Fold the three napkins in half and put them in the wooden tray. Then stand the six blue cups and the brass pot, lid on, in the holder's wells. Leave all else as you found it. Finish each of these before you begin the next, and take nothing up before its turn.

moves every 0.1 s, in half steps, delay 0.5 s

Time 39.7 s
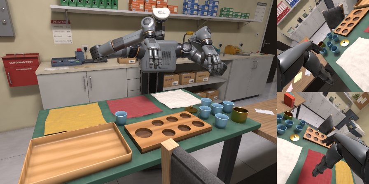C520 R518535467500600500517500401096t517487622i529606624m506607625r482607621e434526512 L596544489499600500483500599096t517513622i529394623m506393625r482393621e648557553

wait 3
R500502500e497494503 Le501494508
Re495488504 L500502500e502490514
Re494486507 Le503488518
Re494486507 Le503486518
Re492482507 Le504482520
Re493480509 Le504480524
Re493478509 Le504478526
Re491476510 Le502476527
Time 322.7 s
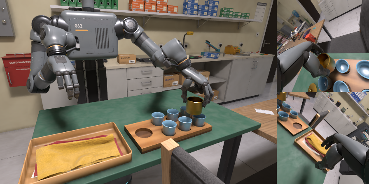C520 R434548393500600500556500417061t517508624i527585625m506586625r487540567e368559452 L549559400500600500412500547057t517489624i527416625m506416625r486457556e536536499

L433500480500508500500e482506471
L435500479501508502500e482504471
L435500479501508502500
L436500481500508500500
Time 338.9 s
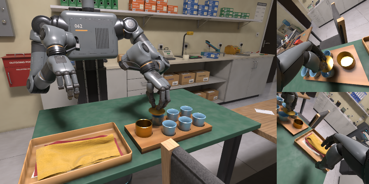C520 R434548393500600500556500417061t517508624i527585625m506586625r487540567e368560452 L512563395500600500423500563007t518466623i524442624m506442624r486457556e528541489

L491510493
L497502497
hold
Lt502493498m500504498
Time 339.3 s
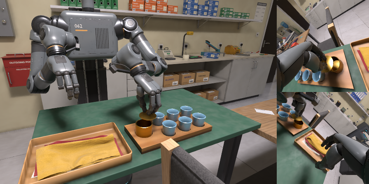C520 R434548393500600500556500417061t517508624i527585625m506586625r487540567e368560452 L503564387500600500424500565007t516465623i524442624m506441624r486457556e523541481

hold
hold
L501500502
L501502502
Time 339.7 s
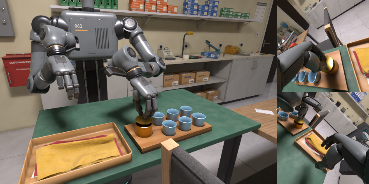C520 R434548393500600500556500417061t517508624i527585625m506586625r487540567e368560452 L501566385500600500424500565007t516465623i524442624m506441624r486457556e522541481

L498504501
L498506501
L498506501
L501508502
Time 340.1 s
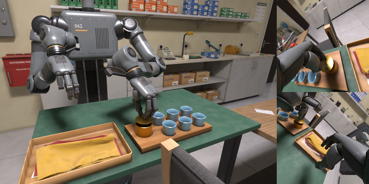C520 R434548393500600500556500417061t517508624i527585625m506586625r487540567e368560452 L501566385500600500424500565007t517466623i524442624m506442624r486457556e522541481

L501508502
L500508500
L500506500
L500508500
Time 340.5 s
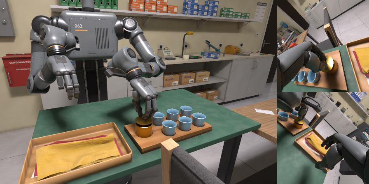C520 R434548393500600500556500417061t517508624i527585625m506586625r487540567e368560452 L501567385500600500424500565007t517466623i524442624m506442624r486457556e522542481

L500508500
L498508501e504496500
L498508501
L500498500
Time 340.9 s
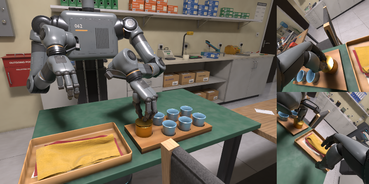C520 R434548393500600500556500417061t517508624i527585625m506586625r487540567e368560452 L501569385500600500424500565007t517466623i524442624m506442624r486457556e522542482

Lt500492498m500503499
hold
hold
hold
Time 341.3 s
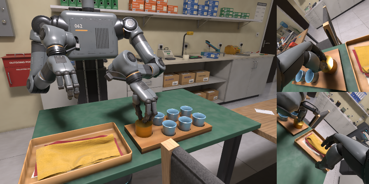C520 R434548393500600500556500417061t517508624i527585625m506586625r487540567e368559452 L501570385500600499424500565007t517466623i524442624m506442624r486457556e522541482

hold
L500500500t500495498i500503499m500502499
Lt500499500i500501500m500501500
Lt500501500i500499500m500499500
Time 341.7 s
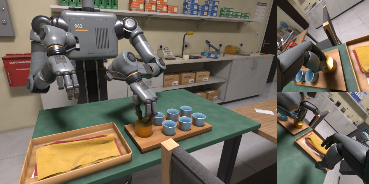C520 R434548393500600500556500417061t517508624i527585625m506586625r487540567e368560452 L501570385500600500424500565007t517466623i524442624m506442624r486457556e522541482

Lt500501500i500498500m500498500
Lt500502500i500498500m500497500
Lt500502500i500498500
Li500498500
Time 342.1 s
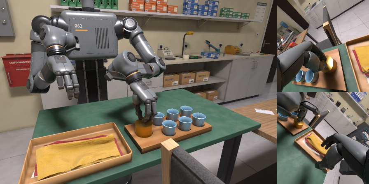C520 R434548393500600500556500417061t517508624i527585625m506586625r487540567e368560452 L501570385500600500424500565007t517466623i524442624m506442624r486457556e522541482

Li500498500m500499500r500501504
Lt500503500i500496500m500496500r500502506
Li500495500r500503507
Lt500503500r500501506
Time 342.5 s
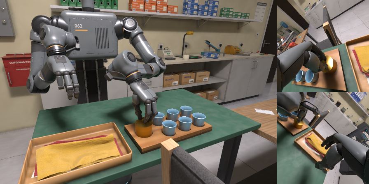C520 R434548393500600500556500417061t517508624i527585625m506586625r487540567e368560452 L501570385500600500424500565013t517469624i525440624m506439624r486457556e522541482

Lr500500504
Lt500503500i500497500m500497500
Lt500503500r500500502
Lr500500501
hold
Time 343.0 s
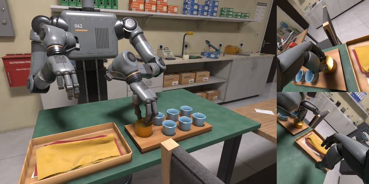C520 R434548393500600500556500417061t517508624i527585625m506586625r487540567e368560452 L501570385500600500424500565019t517471624i525435624m506435624r487460563e522541482

hold
hold
L500486500t500502500i500498500m500498500
L501470502t500503500i500497500m500497500
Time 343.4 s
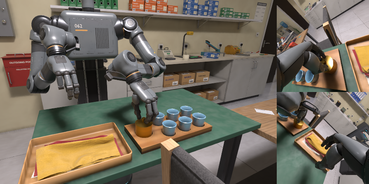C520 R434548393500600500556500417061t517508624i527585625m506586625r487540567e368560452 L501570385500600500424500565026t517474624i525432624m506432624r487460567e522541482

L502456504t500508500i501492500m500492500
L505448511502500499500t500513500i501488500m500487500
L511444528t500516500i502484500m500484500
L519446542t500515500i501486500m500486500
L525456550
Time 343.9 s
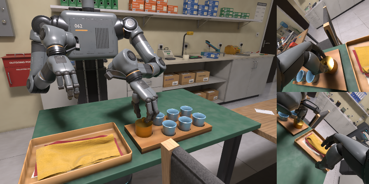C520 R434548393500600500556500417061t517508624i527585625m506586625r487540567e368560452 L501567385500600500424500565029t517476624i526430624m506430624r487460567e522541481

L526466554
L526474554
L526478554
L527480556500498500500
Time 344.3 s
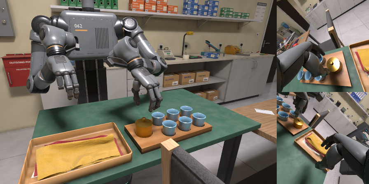C520 R434548393500600500556500417061t517508624i527585625m506586625r487540567e368560452 L504555391500600500424500565061t517492624i527414625m506414624r487460567e525540482

L528482558500496500500
L529484560502496499500
L530486563502496499500
L533488564502496499500
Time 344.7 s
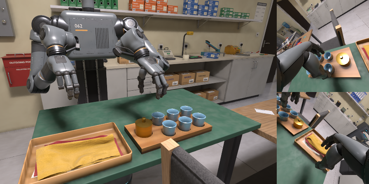C520 R434548393500600500556500417061t517508624i527585625m506586625r487540567e368560452 L510549403500600500424500565070t516497624i527410625m506410624r487460567e529540492

L534490566502496499500
L533492564500494500500
L531494559e475522556
L526496548502496499500e430558529
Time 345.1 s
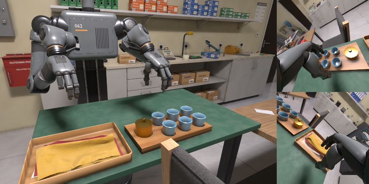C520 R434548393500600500556500417061t517508624i527585625m506586625r487540567e368560452 L516545416500600500422500563070t516497624i527410625m506410624r487460567e532541503

L520500537502496499500e405570504
L508502520e436544496
Le476514495
hold
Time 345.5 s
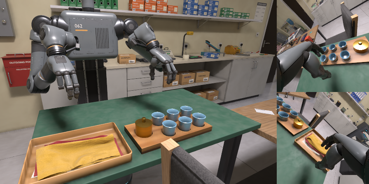C520 R434548393500600500556500417061t517508624i527585625m506586625r487540567e368560452 L524543430500600499420500560070t516497624i527410625m506410624r487460567e531543518

L502500499
hold
hold
hold
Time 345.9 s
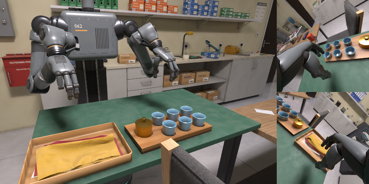C520 R434548393500600500556500417061t517508624i527585625m506586625r487540567e368560452 L526543435500600500419500559070t516497624i527410625m506410624r487460567e517553519

hold
hold
hold
hold
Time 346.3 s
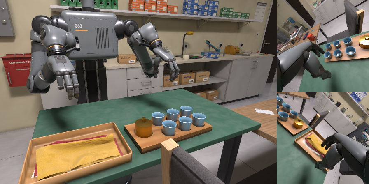C520 R434548393500600500556500417061t517508624i527585625m506586625r487540567e368560452 L526543435500600500419500559070t516497624i527410625m506410624r487460567e517553518

hold
hold
hold
hold
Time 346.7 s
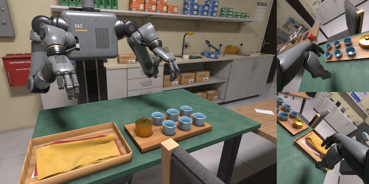C520 R434548393500600500556500417061t517508624i527585625m506586625r487540567e368560452 L526543435500600500419500559070t516497624i527410625m506410624r487460567e517553518

hold
hold
hold
hold
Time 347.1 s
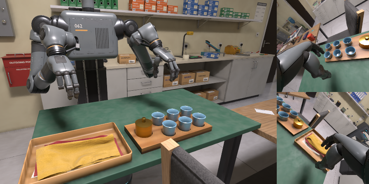C520 R434548393500600500556500417061t517508624i527585625m506586625r487540567e368560452 L526543435500600500419500559070t516497624i527410625m506410624r487460567e517553518

done
